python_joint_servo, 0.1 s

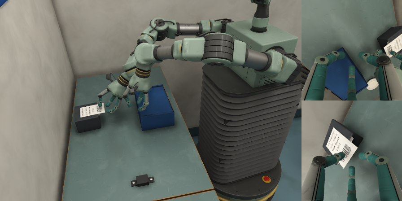R joints 101 13 -117 71 -129 61 58, 742 -88 79, 65 -2 -76, -76 2 -65, 41, tips 0 -28 146, 25 14 147, -24 14 147. L joints 119 10 -125 78 -86 72 32, 614 46 152, 26 -3 -97, 96 -10 26, 39, tips 0 28 147, 24 -14 147, -24 -14 147. Torso joints 215. Base. Camera 746 880 796, -18 -78 -60, -96 28 -7
right.servo_j([1.757, 0.232, -2.042, 1.236, -2.251, 1.065, 1.005])
right.gripper.move(0.041)
right.move_thumb(0.000, -0.028, 0.146)
right.move_index(0.025, 0.014, 0.147)
right.move_middle(-0.024, 0.014, 0.147)
left.servo_j([2.083, 0.166, -2.176, 1.357, -1.508, 1.265, 0.558])
left.gripper.move(0.039)
left.move_thumb(0.000, 0.028, 0.147)
left.move_index(0.024, -0.014, 0.147)
left.move_middle(-0.024, -0.014, 0.147)
torso.move(0.215)
base.move(0.000, 0.000, 0.000)

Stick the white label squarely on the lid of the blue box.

right.servo_j([1.735, 0.206, -2.028, 1.139, -2.207, 1.044, 0.934])
right.gripper.move(0.032)
right.move_thumb(0.000, -0.023, 0.147)
right.move_index(0.020, 0.011, 0.147)
right.move_middle(-0.020, 0.011, 0.147)
left.servo_j([2.085, 0.166, -2.175, 1.360, -1.508, 1.265, 0.560])
left.gripper.move(0.040)
left.move_thumb(0.000, 0.028, 0.146)
